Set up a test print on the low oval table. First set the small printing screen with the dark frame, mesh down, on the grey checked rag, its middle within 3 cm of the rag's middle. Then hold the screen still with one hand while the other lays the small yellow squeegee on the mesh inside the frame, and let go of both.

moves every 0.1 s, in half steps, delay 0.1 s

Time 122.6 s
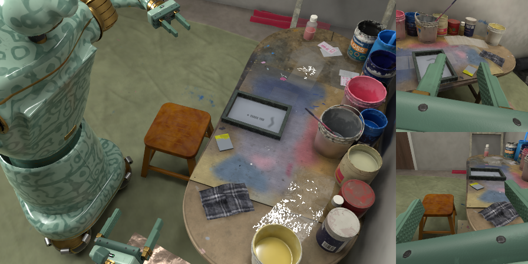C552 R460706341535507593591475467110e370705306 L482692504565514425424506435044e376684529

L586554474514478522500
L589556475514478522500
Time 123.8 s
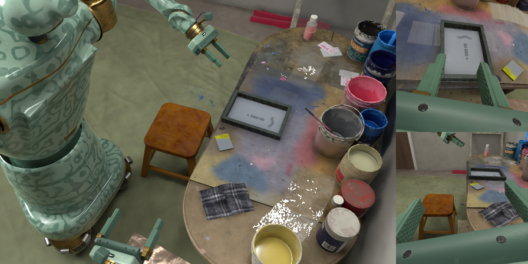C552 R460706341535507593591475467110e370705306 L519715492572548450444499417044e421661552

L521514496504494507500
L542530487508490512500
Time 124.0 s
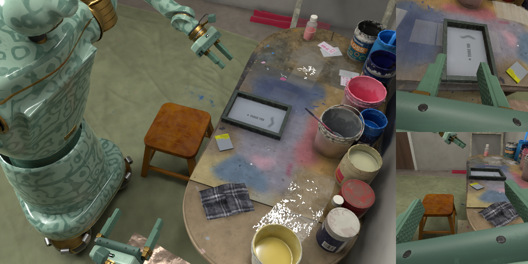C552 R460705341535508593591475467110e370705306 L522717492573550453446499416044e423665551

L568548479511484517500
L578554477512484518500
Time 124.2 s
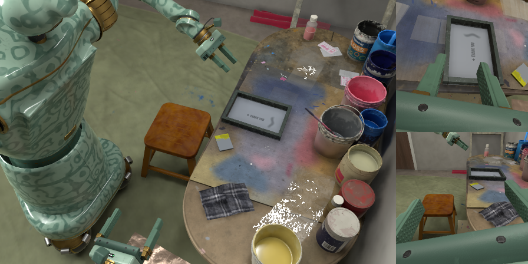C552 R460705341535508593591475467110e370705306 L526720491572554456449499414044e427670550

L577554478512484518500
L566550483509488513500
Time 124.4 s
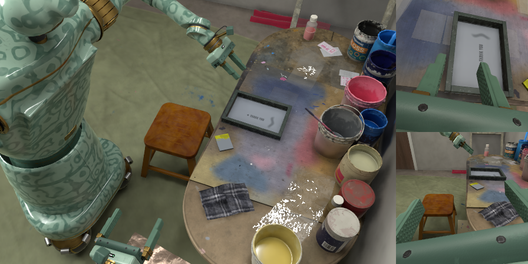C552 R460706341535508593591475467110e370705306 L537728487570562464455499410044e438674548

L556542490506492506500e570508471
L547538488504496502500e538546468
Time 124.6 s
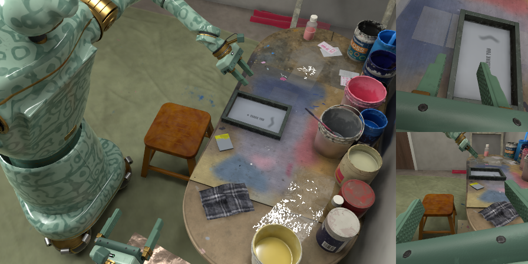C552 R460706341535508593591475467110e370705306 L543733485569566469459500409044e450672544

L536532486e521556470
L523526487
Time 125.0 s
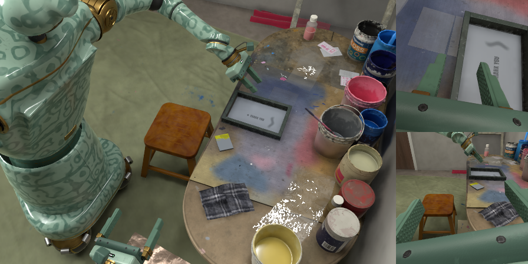C552 R460706341535508593591475467110e370705306 L551739483568567471460500408044e455681539

hold
hold
hold
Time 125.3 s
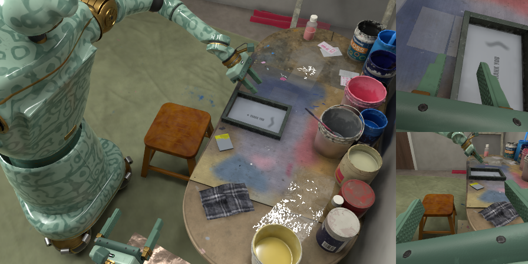C552 R460706341535507593591475467110e370705306 L551740483568567470460500408044e456682538

L500498500
hold
L498498501
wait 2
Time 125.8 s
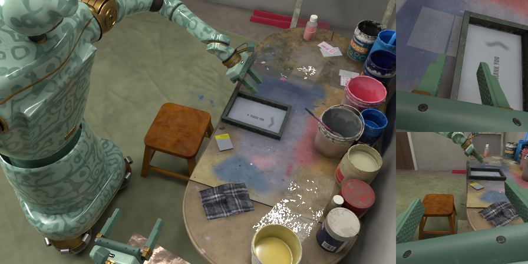C552 R460706341535507593591475467110e370705306 L551740483568567470460500408044e456682538

hold
L508506495
L519516490
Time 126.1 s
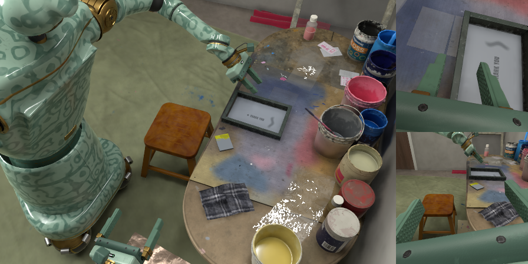C552 R460706341535507593591475467110e370705306 L551740483568567470460500408044e456682538

L532534486500498500500
L539546484
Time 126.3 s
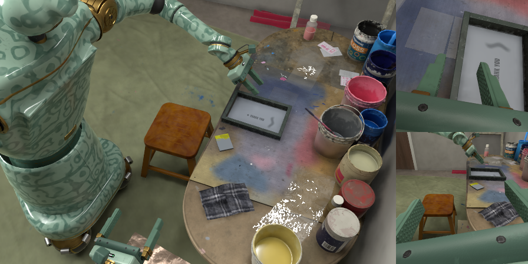C552 R460706341535507593591475467110e370705306 L553741482568567470460500408044e457685536

L532550484
L519546490
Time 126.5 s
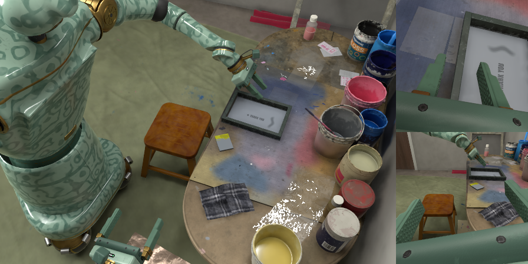C552 R460706341535508593591475467110e370705306 L556745481568567471461500408044e459690532

L508534497
L502524499
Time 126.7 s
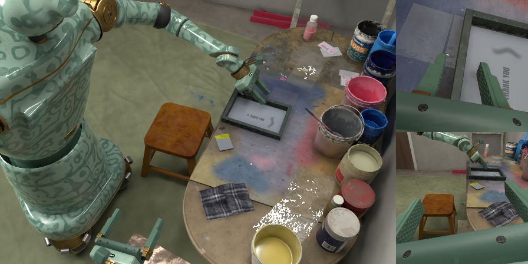C552 R460706341535508593591475467110e370705306 L559752479568567471461500408044e460694528

L498512501
hold
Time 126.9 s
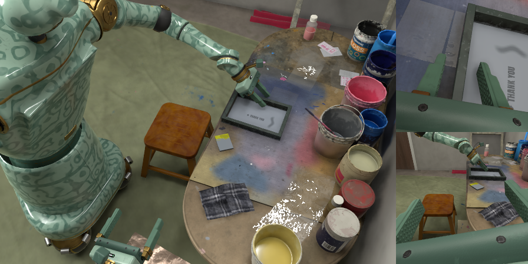C552 R460706341535508593591475467110e370705306 L559754479568567471461500408044e461696526

hold
L500498500
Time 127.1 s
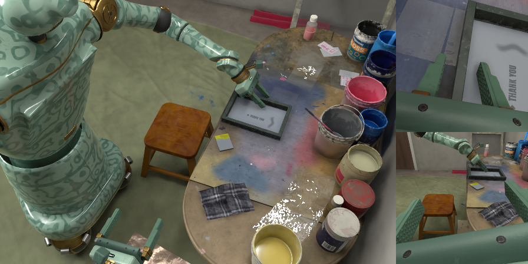C552 R460706341535507593591475467110e370705306 L559755479569567471461500408044e460696526

L500498500500500500460
L500498500500500500460
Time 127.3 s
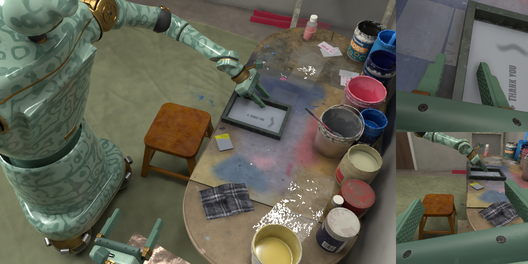C552 R460706341535507593591475467110e370705306 L559755479569567471461500408042e460696526

L498498501500500500473
hold
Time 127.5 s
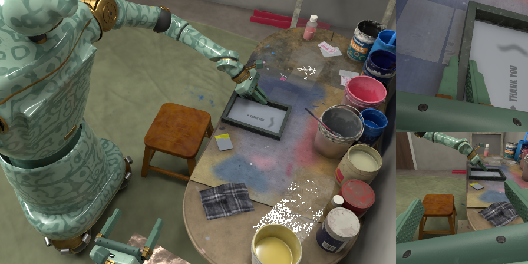C552 R460706341535507593591475467110e370705306 L559755479569567471461500408012e460696526

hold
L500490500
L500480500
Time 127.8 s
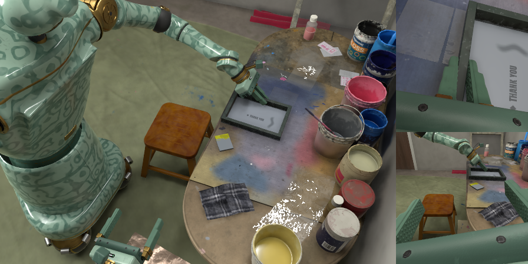C552 R460706341535507593591475467110e370705306 L559755479569567471461500408012e460696526

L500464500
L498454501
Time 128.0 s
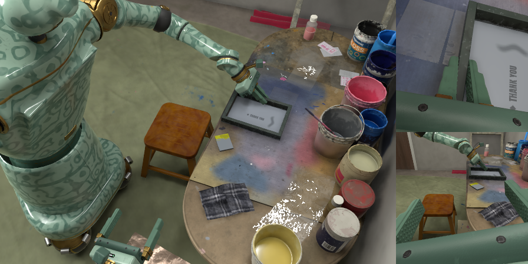C552 R460706341535507593591475467110e370705306 L559754479568567471461500408012e460695527

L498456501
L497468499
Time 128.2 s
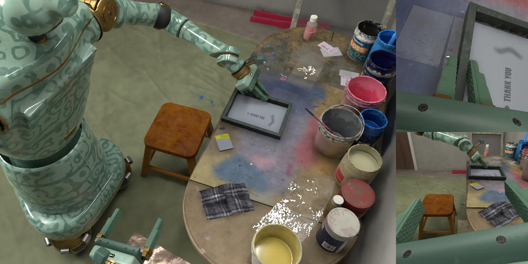C552 R460706341535507593591475467110e370705306 L559749479569567471461500408015e461693529

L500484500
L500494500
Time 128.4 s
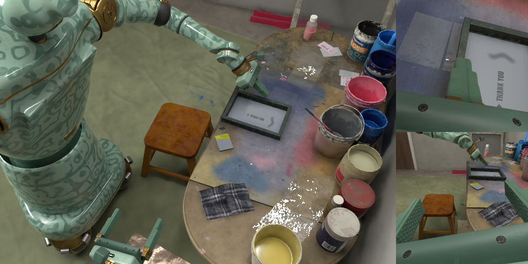C552 R460706341535507593591475467110e370705306 L559745479569567471461500408000e461691530

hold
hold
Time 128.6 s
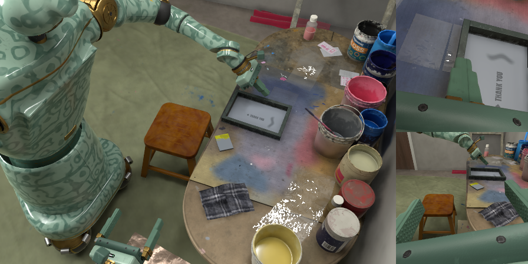C552 R460706341535507593591475467110e370705306 L559745479568567471461500408000e461691530

L500498500500500500540
L498498501500500500540
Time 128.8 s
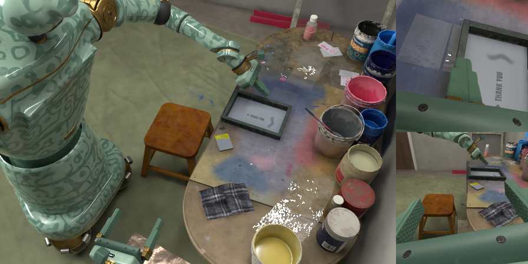C552 R460706341535507593591475467110e370705306 L559744479568567471461500408000e461691530

L498500501500500500526
hold
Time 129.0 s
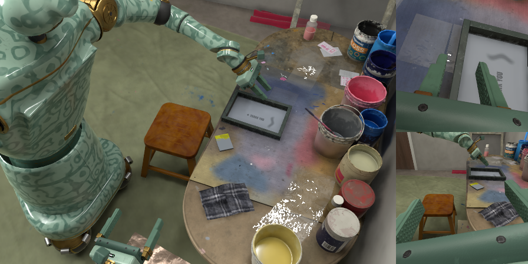C552 R460706341535507593591475467110e370705306 L559744479568567471461500408044e461691530

L500502500
L499512498
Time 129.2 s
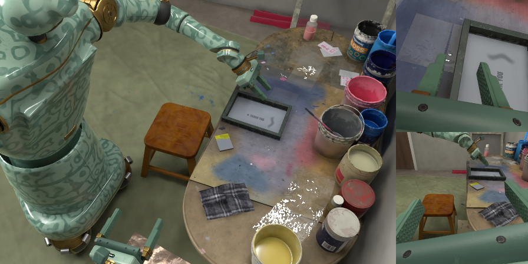C552 R460706341535507593591475467110e370705306 L559745479568567471461500408044e461691530

L499526498499500498500
L499538498
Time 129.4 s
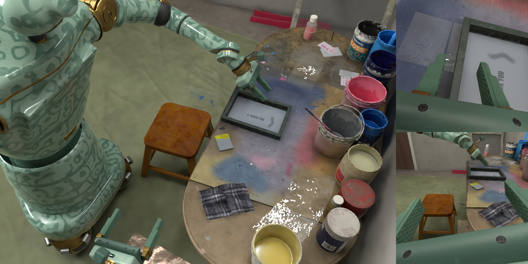C552 R460706341535507593591475467110e370705306 L559747479568567471461500408044e461691530

L498544501
L498536501
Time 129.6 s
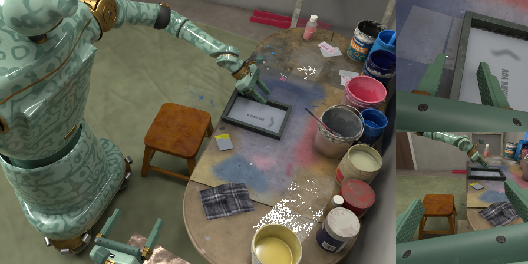C552 R460706341535507593591475467110e370705306 L559751478569566471461500408044e460694528

L498524501
L500510500
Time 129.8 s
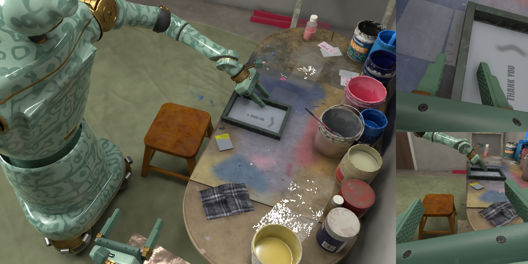C552 R460706341535507593591475467110e370705306 L559755479569566471461500408044e460696527

hold
hold
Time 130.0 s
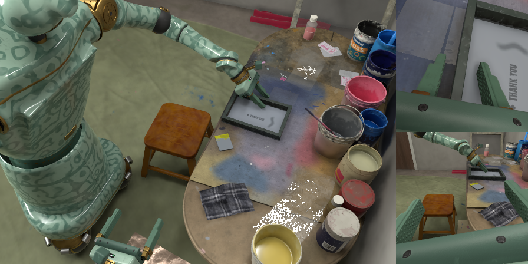C552 R460706341535507593591475467110e370705306 L559756479569566471461500408044e460697526

L498498501500500500460
L498498501500500500460
L500498500500500500463
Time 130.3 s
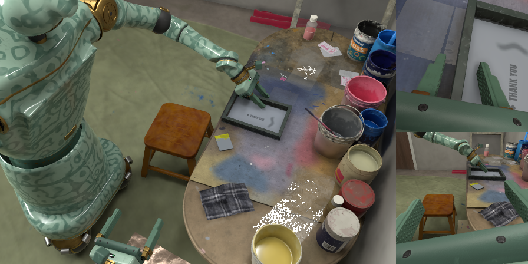C552 R460706341535507593591475467110e370705306 L559756479569566471461500408037e460697526

hold
L500500500502500499500
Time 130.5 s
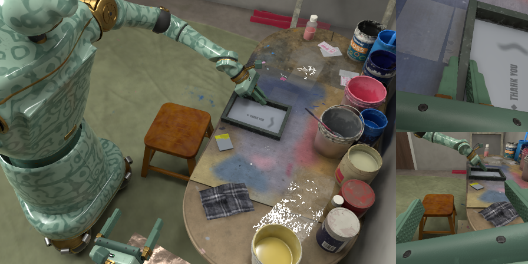C552 R460706341535507593591475467110e370705306 L559756479569566470461500408012e460697526

L498494501
L498488501
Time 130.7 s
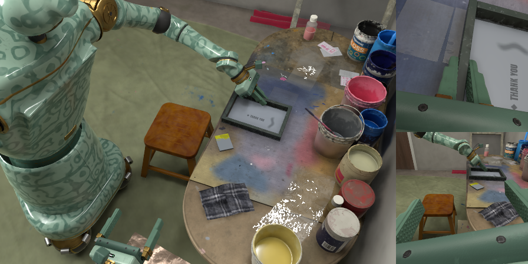C552 R460706341535507593591475467110e370705306 L559756479569566470461500408012e460697526

L501472502
L500456500
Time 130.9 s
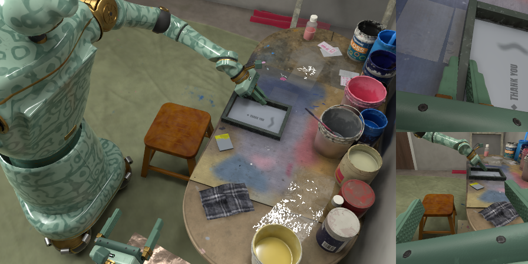C552 R460706341535507593591475467110e370705306 L559755479569566471461500408012e460697526

L498452501
L497462499
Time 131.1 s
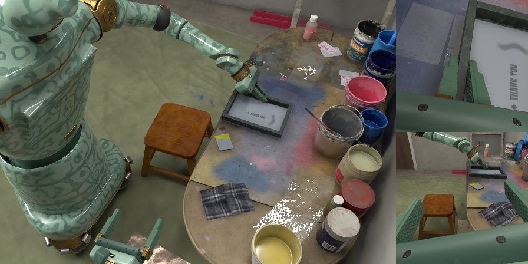C552 R460706341535507593591475467110e370705306 L559752479569566471461501408012e460694528

L499476498
L500488500
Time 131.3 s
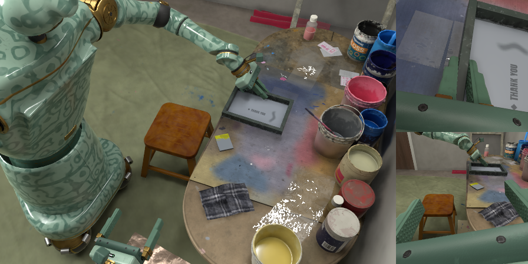C552 R460706341535507593591475467110e370705306 L559746479569566471461501408012e460692529

hold
hold
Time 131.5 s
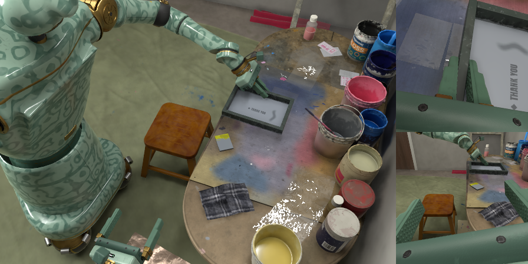C552 R460706341535507593591475467110e370705306 L559745479569566471461501408012e460692530

L498498497
L495498484498504501500
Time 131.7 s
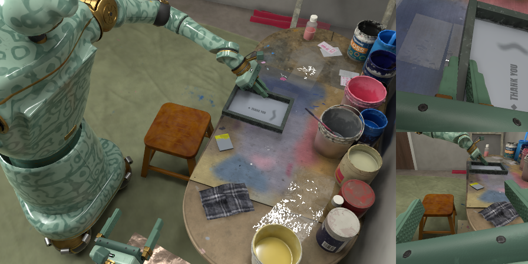C552 R460706341535507593591475467110e370705306 L559745479569566471461501408012e460692530

L492498467498510501500
L485498438500518500500
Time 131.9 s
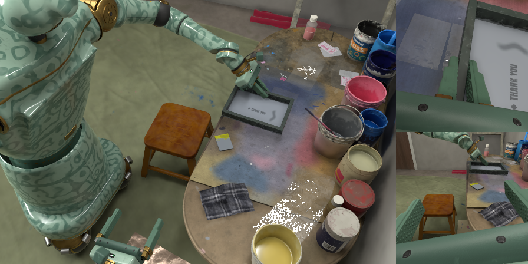C552 R460706341535507593591475467110e370705306 L559745477569566470460500409012e460692530

L481496412500524500500
L474496395498530501500
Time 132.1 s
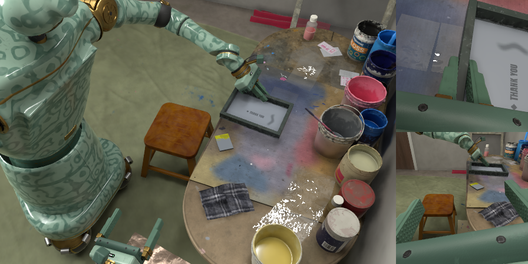C552 R460706341535508593591475467110e370705306 L558745472567566466454501411012e461693528

L472496389498532501500
L471496387498534501500
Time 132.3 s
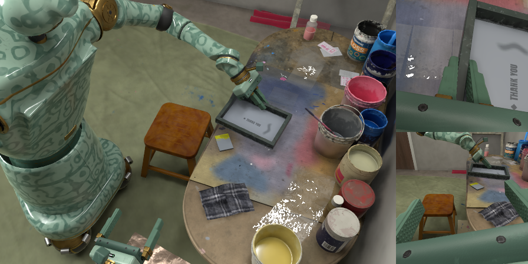C552 R460706341535507593591475467110e370705306 L555745460562567459445500416012e464694525

L473496386498534501500
L471496387498532501500e534510454
